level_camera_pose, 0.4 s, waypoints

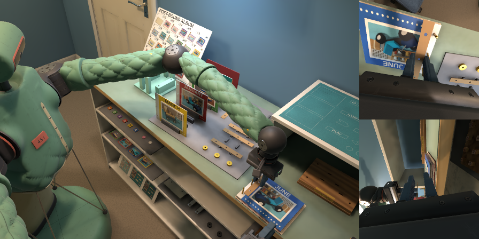R 301 898 472, 73 0 68, 11 99 -12, 22. L 292 871 640, 0 100 0, -68 0 73, 19. Base. Camera 1758, 1 67 74, 100 -1 0
R575724368573500568511599488022 L573718410500600500432500573019 B500500500

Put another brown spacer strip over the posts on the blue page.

R575724368573500568511599489022 L570718413500600500431500573000
